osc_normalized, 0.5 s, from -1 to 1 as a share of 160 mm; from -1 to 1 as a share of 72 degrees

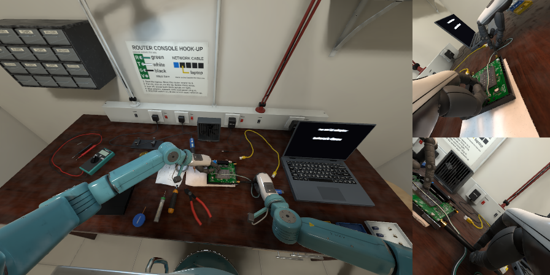R 439 -195 771, 47 0 -88, 88 2 47, 0, tips 15 36 125, 16 55 127, 6 44 74. L 481 28 764, 5 -14 -99, -36 92 -15, 0, tips 33 -78 95, 29 -110 121, 5 -40 64. Base. Head 3 47. Camera 155 5 1343, 69 4 -73, 6 -100 0

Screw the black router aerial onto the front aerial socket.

[0.023, -0.008, -0.005, -0.009, 0.394, -0.003, 1.00, 0.012, 0.124, -0.053, 0.026, -0.112, -0.060, 0.000, 0.001, -0.035, 0.000, 0.000, 0.000, 0.000, 0.000, 0.000, 1.00, 0.000, 0.000, 0.000, 0.000, 0.000, 0.000, 0.000, 0.000, 0.000, 0.000, 0.000, 0.000, 0.000, 0.000]
